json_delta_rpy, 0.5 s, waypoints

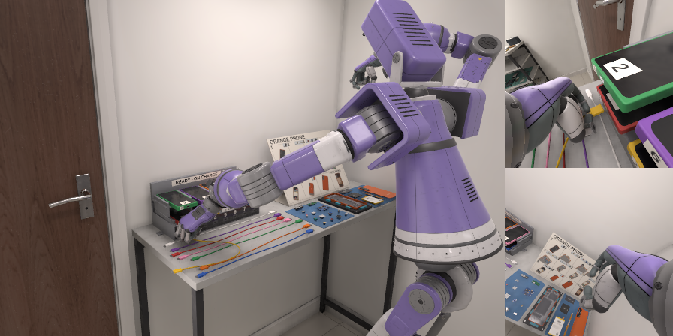R 400 -274 1331, 0 0 -100, 100 0 0, 11, tips 17 28 106, 17 66 108, 6 43 74, -10 40 66. L 534 445 861, 34 -2 -94, 2 -100 2, 0, tips 18 -36 107, 18 -57 108, 6 -43 74, -10 -40 66. Base. Camera -479 1000 1428, 74 -61 -27, -63 -77 1

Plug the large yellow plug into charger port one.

{"right": {"position": {"x": 0.0, "y": 0.0, "z": 0.1}, "thumb": {"thumb_x": -0.4, "thumb_y": 0.0, "thumb_z": -0.6}, "index": {"index_x": -0.1, "index_y": 0.1, "index_z": 0.0}, "middle": {"middle_x": 0.0, "middle_y": 0.0, "middle_z": 0.1}, "ring": {"ring_x": 0.0, "ring_y": 0.0, "ring_z": 0.6}}, "left": {"position": {"x": 9.5, "y": 0.0, "z": -0.2}, "rotation": {"roll": -0.1, "pitch": 0.0, "yaw": 5.2}, "thumb": {"thumb_x": 1.0, "thumb_y": -7.7, "thumb_z": -5.5}, "index": {"index_x": 2.3, "index_y": 11.2, "index_z": -6.3}, "middle": {"middle_x": 0.0, "middle_y": 0.0, "middle_z": -3.0}, "ring": {"ring_x": 0.0, "ring_y": -0.4, "ring_z": -4.1}}, "base": {"forward": -0.1, "left": 0.0, "turn_left": 0.0}}
